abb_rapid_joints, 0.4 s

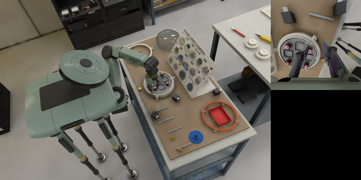R joints -82 112 52 132 48 100 16, 488 24 132, 1 1 -100, -98 -22 -1, 43. Torso joints 596. Base. Camera 236 -816 1312, 9 60 -80, 93 -33 -14
MoveAbsJ [-82.3,112.3,51.5,132.1,47.8,100.1,15.8], vmax, fine, tool0;
g_MoveTo 43.3;
Set_torso [596.5];
Set_base [0.0,0.0,0.0];

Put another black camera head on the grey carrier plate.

MoveAbsJ [-66.9,114.1,50.6,139.0,44.9,94.2,-12.7], vmax, fine, tool0;
g_MoveTo 46.3;
Set_torso [595.6];
Set_base [0.0,0.1,0.0];
